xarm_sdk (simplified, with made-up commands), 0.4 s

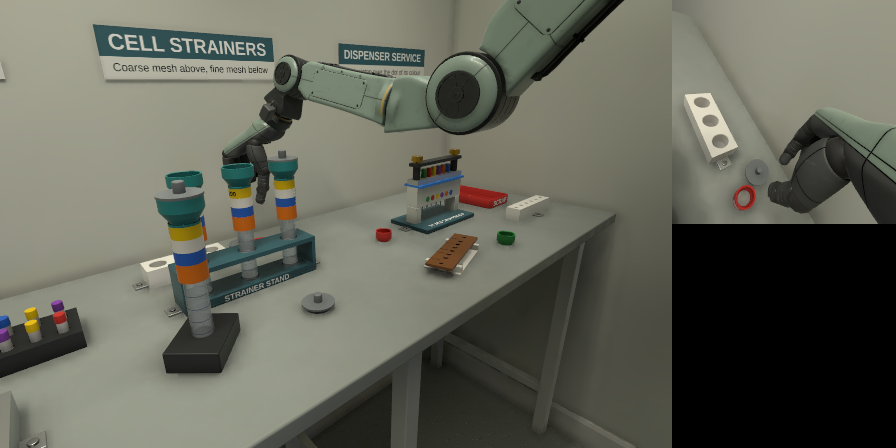R 619 469 121, -1 -1 -100, 57 82 -2, 15, tips 19 32 149, 21 81 150, 8 52 90, -13 48 80. Base. Camera -181 452 320, 92 -20 -33, -22 -98 -3
arm.set_servo_cartesian([618.8, 468.9, 121.3, -179.1, -0.4, 145.3])
arm.set_gripper_position(112)
arm.move_thumb(19.2, 32.1, 149.0)
arm.move_index(20.5, 80.8, 150.0)
arm.move_middle(7.9, 52.1, 89.9)
arm.move_ring(-13.3, 48.1, 79.7)
base.move(0.0, 0.0, 0.0)

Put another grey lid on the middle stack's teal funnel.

arm.set_servo_cartesian([631.6, 501.9, 67.6, -180.1, 0.0, 133.2])
arm.set_gripper_position(111)
arm.move_thumb(19.3, 32.2, 149.0)
arm.move_index(20.1, 79.7, 149.9)
arm.move_middle(7.8, 52.1, 90.0)
arm.move_ring(-13.4, 48.4, 79.2)
